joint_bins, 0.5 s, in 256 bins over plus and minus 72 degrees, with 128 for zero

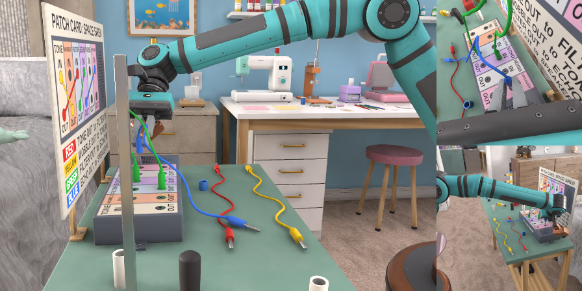R joints 2 30 77 46 76 79, 946 130 109, 4 70 -71, 100 -6 0, 12. Camera 725 934 300, 6 -97 -24, -100 -6 1

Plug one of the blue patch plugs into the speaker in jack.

128 128 129 128 127 127 0
